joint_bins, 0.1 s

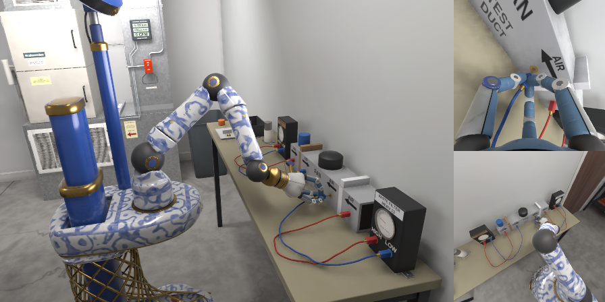R joints -18 47 -49 124 -38 -59 105, 626 -142 54, 88 1 -48, 25 -86 44, 6, tips 0 -14 145, 4 2 142, -13 7 145. Torso joints 462. Base. Camera 165 -1058 610, 15 92 -36, 98 -18 -5

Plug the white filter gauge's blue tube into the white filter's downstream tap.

129 129 129 124 127 131 130 0 128 129 128 128 128 128 128 128 128 128 128 128 128
